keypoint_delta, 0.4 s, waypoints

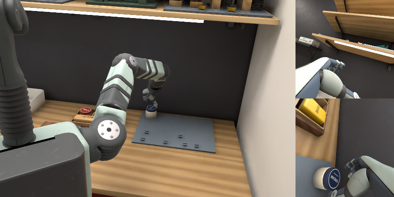R 43 613 1224, 27 95 19, -58 1 81, 45, tips 13 0 104, 13 78 105, 6 36 62, -8 34 55. L -643 309 862, 75 14 65, 55 41 -72, 81, tips 13 10 103, 18 -89 104, 3 -89 105, -11 -90 102. Base. Camera 1496, 2 43 90, 100 -4 0

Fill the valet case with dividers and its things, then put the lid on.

R501524503493500505503500491t499506500i500495500m500500500r500500500 L499500500 B500500500
